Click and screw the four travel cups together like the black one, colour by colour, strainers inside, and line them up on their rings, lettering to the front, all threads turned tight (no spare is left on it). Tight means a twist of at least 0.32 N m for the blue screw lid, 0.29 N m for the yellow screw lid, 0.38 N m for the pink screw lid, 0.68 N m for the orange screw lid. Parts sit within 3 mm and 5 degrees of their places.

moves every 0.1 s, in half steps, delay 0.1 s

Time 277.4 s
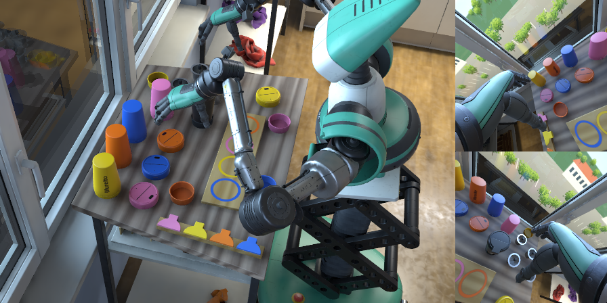C546 R507764613500600499403500523096t515488623i521606624m504606625r487607622l472604602e580748671 L485758525500600499597500476096t515512623i521394624m504394625r487393622l472396602e532749446

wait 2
Li501500500r500511501l500502501
Li502500500m501500500r500542494l502524507
Lm502500500r502564467l506554496
Li502500500r503553448l507562468
Lr502525452l504540454
Ll502514464
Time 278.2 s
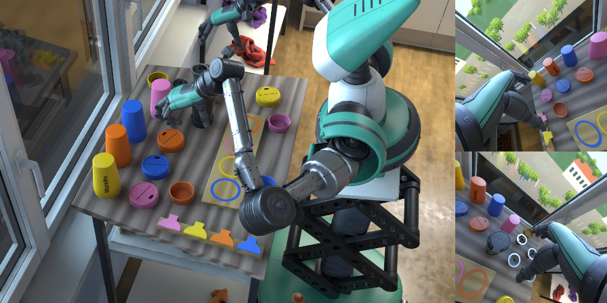C546 R507764613500600499403500523096t515488623i521606624m504606625r487607622l472604602e580748671 L485758525500600499597500476096t515512623i523395624m506394625r490460582l478458588e532749446

hold
Lr500500498l501500497
Lr500500499l501500498
Ri501500500r500489501l500498501 Ll501500498
Ri502500500m501500500r500458494l502476507
Rm502500500r502436467l506446496 Ll500500498
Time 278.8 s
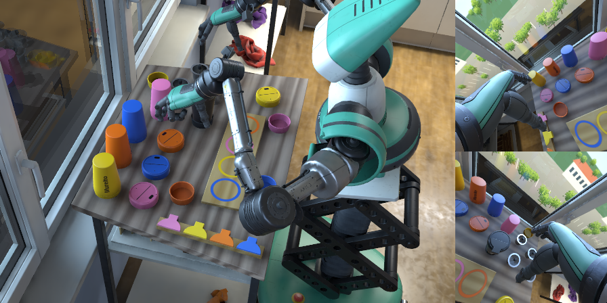C546 R507764613500600499403500523096t515488623i521606624m504606625r487605622l472604602e580748671 L485758525500600499597500476096t515512623i524395624m506394625r490460567l479462562e532749446

Rm502500500r503447447l507438468
Ri501500500r502475452l504460454
Rl502486464 Ll500499499
hold
Rr500500498l501500497 Li500502501
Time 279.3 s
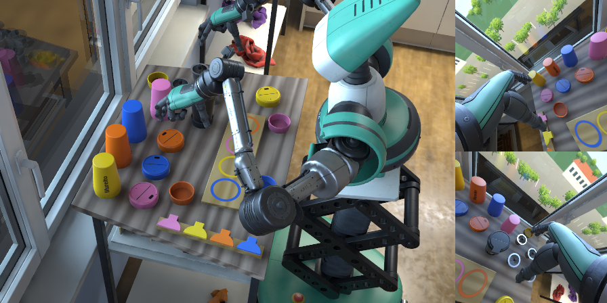C546 R507764613500600499403500523096t515488623i524605624m506606625r490540569l478538566e580748671 L485758525500600499597500476096t515512623i524395624m506394625r490460566l479462560e532749446

Rr500500499l501500498 L488506500t500494501i500508501m500506500
Rl501500498 L471518502t500489501m500512500
L448536505t500492501
Rl500500498 L427548505t500494500i500504500m500505500
L415556505500502500500t500493501i500504500m500502500r500500499
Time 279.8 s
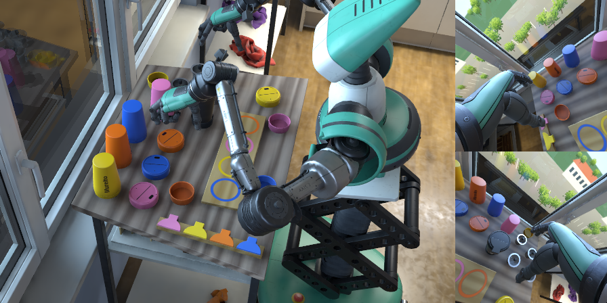C546 R508764613500600499403500523096t515488623i524605624m506606625r490540566l479538562e580748671 L479762525500600499597500476085t515503624i524403625m506404625r490460566l478461560e531751447

L411558506t500481501i499510501m500508500r500500497l501500498
Rl500501499 L409560507t500495500i500501500m500503500r500500499l501500500
L409560507t500505499m500499500r500500501e476514530
L409560507l500500501
L411558506
